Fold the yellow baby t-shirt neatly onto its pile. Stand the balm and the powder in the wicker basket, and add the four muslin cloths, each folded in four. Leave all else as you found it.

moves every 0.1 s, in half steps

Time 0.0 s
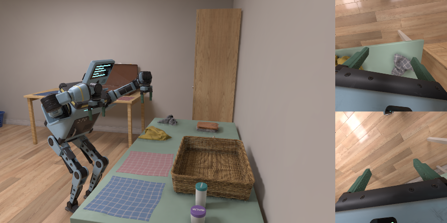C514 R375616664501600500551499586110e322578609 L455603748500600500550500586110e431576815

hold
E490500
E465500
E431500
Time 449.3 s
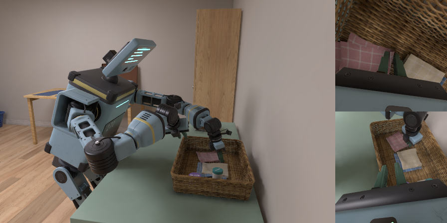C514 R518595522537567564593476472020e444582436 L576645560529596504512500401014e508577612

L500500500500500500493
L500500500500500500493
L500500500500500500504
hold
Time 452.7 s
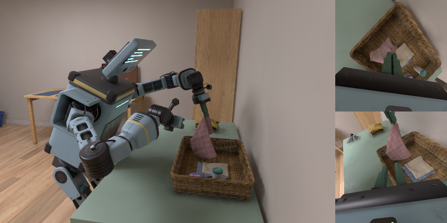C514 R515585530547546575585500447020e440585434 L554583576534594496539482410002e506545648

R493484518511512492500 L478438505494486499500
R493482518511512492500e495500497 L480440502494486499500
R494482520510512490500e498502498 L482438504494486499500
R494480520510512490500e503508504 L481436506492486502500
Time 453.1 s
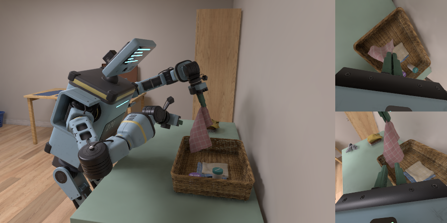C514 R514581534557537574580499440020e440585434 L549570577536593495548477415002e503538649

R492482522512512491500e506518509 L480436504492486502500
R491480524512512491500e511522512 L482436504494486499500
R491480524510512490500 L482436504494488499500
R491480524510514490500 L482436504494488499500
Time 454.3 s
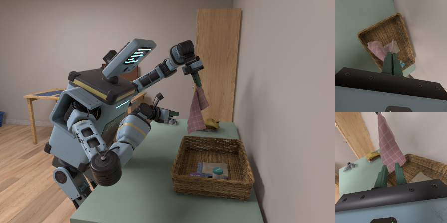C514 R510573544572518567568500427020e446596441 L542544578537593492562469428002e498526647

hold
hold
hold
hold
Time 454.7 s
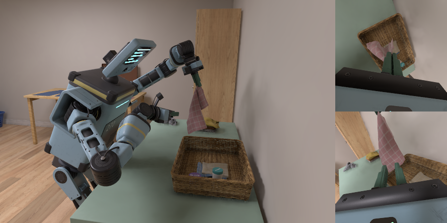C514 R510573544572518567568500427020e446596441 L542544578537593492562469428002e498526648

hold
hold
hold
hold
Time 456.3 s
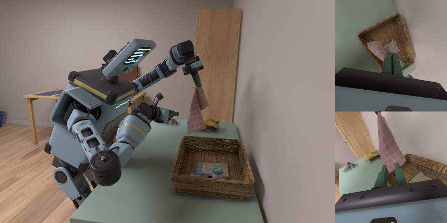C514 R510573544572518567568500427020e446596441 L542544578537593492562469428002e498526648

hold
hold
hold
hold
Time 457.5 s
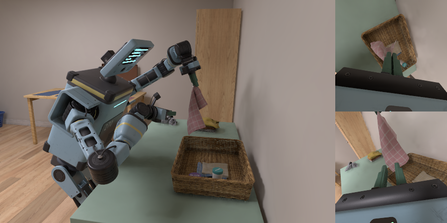C514 R505573549572518567569500427020e440596447 L537544584536593493562470428002e492526653

B455530502
B451533502
B449533502
B451532502
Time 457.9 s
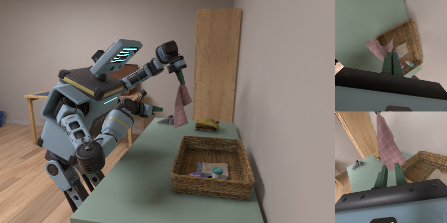C514 R487573568571518568569500428020e424596465 L519544603537593493563469428002e474526672

B455529502
B462525501
B471519501
B482512501
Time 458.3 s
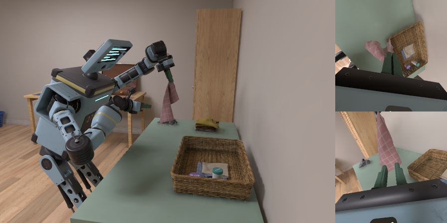C514 R472573583571518568569499428020e410596479 L504544618537593493563469429002e460526686

B493505500
hold
hold
hold
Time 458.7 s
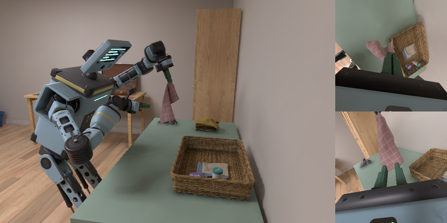C514 R472573583571518568569500428020e408596481 L503544619537593493563470429002e458526687

hold
R498498502
hold
hold
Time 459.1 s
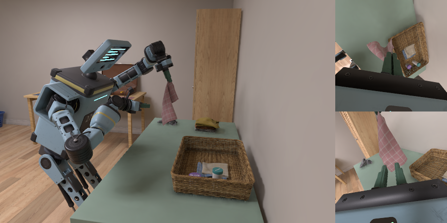C514 R471573584571518568569500428020e408596481 L503544619537593493563469429002e458526688

hold
hold
hold
hold
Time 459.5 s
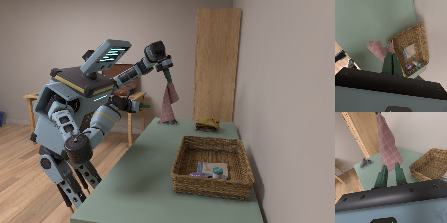C514 R471573584571518568569500428020e408596481 L503544619537593493563469429002e458526688

hold
hold
hold
hold
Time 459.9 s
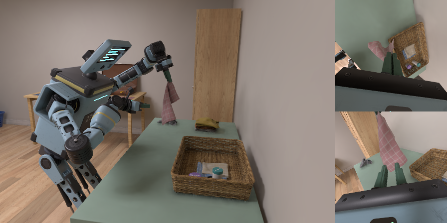C514 R471573584571518568569500428020e408596481 L503544619537593493563469429002e458526688

hold
hold
hold
hold
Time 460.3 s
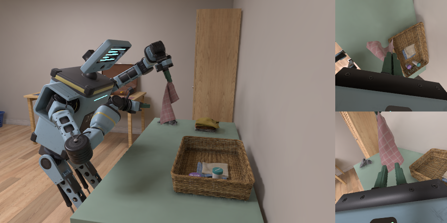C514 R472573584571518568569500428020e408596481 L503544619537593493563469429002e458526688

hold
hold
hold
hold
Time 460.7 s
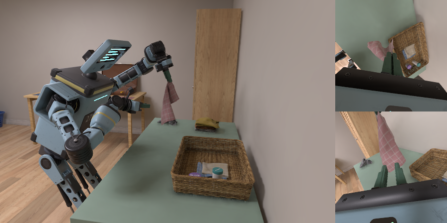C514 R472573584571518568569500428020e408596481 L503544619537593493563469429002e458526688

hold
hold
hold
hold
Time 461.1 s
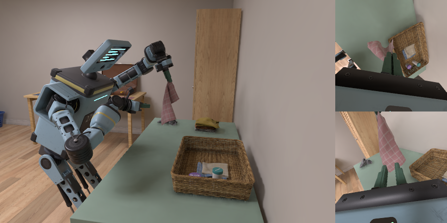C514 R472573584571518568569500428020e408596481 L503544619537593493563469429002e458526688

hold
hold
hold
hold
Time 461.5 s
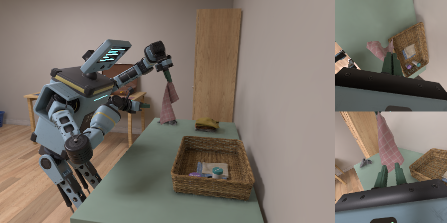C514 R472573584571518568569500428020e408596481 L503544619537593493563469429002e458526688

hold
hold
hold
hold
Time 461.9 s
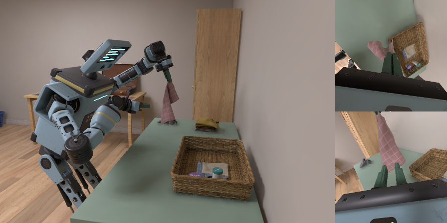C514 R472573584571518568569500428020e408596481 L503544619537593493563469429002e458526688

hold
hold
hold
hold
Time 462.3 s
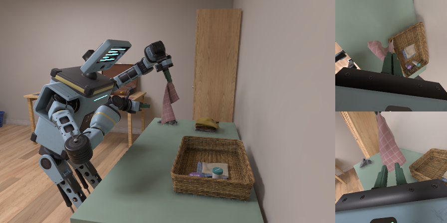C514 R472573584571518568569500428020e408596481 L503544619537593493563469429002e458526688

hold
hold
hold
hold
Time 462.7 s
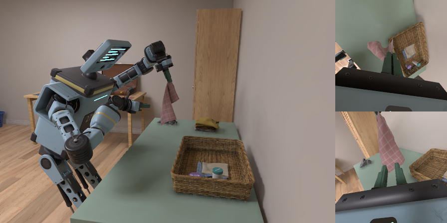C514 R472573584571518568569500428020e408596481 L503544619537593493563469429002e458526688

hold
hold
R497516494502498500500 L500500498500510500500
R494534489502496498500 L499500494500520500500
R493540487504494497500 L498500492500522500500
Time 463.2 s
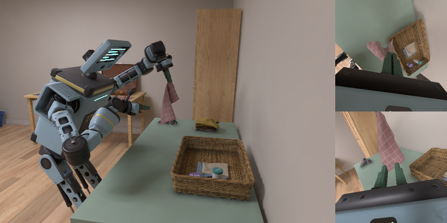C514 R471576583570517569570500429020e405598479 L503544619536593490558470424002e459527688

R495538487504494497503 L498500492500522500500
R496538491504496497500 L498500492500524500500
R496536493504496497500 L499500494500524500500
R497536494504496497500 L499500494500524500500
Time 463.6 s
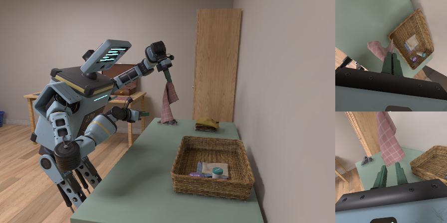C514 R470584581568514572573500431023e397602477 L503544617534593484544470415002e459529689

R497534496504496497500 L498500492500524500500
R498532498504494497500e480504494 L498500492500522500500
R498530498504494497500e482500491 L498500492500522500500
R500530498504496497500 L498500492498524500500
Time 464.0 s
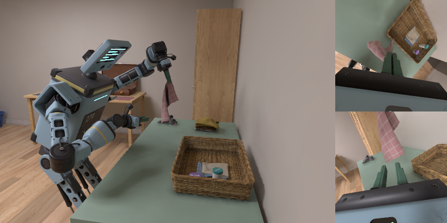C514 R470591580566510575575500434023e392604476 L502544615531593479529470409002e460530689

R500528500504496497503 L498500492498524500500
R498526500502494498500 L498500492500522500500
R498526500502494498500 L498500492500522500500e500500500
R501522504504496497500e493514505 L498500492500520500500
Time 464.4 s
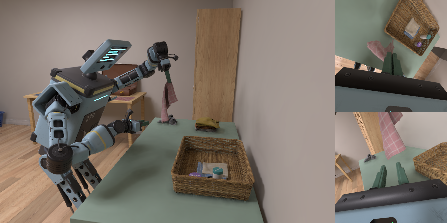C514 R469597580563508577578500437026e390605475 L502544614527593473513469406002e461532689

R504522509506496497500e496520511 L498500492500518500500
R509520517506494497500e509518513 L498500492500516500500
R515520524504494497500e520516517 L498500492500516500500
R518520531504494497500e525520524 L498500492500516500500
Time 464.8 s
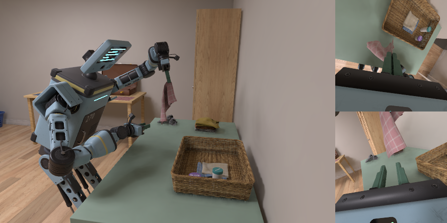C514 R471602583560504580580500440026e391609478 L502544612523593470501469405002e461532688

R521518537506494497500e528522529 L496498491500514500500
R527520542506494497500 L498500490500514500500
R529518545504496497500 L498502492500516500500
R532516549504496497500 L498500492500516500500
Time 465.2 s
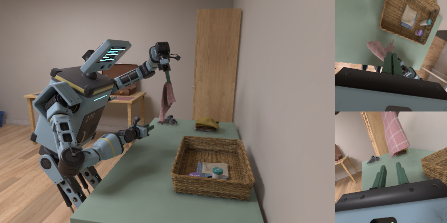C514 R477606592557499582582500443026e399613485 L501544610520593468490469405002e462533687

R533514553504494497500 L498500492500516500500
R533512555506494497500 L498500490500516500500
R533512553504496497500 L498500490500514500500
R521508533502498498500 L499500494500508500500
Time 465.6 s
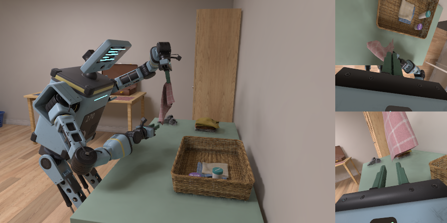C514 R484609604553495584585500447026e409615494 L501544608516593466479469407002e463534685

R508502511
hold
hold
hold
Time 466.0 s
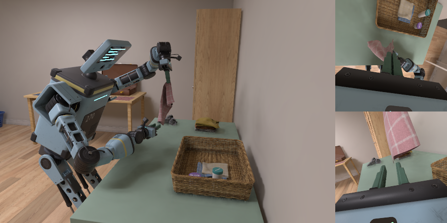C514 R485609605553495585585500447026e410616496 L501544608515593466478469407002e463534685

hold
hold
R502500498 L502500500
hold
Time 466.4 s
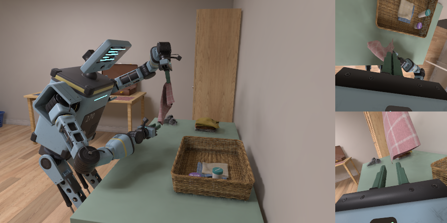C514 R485609605553495585585500447026e410615496 L501544608515593466478469407002e463534685

hold
hold
hold
hold
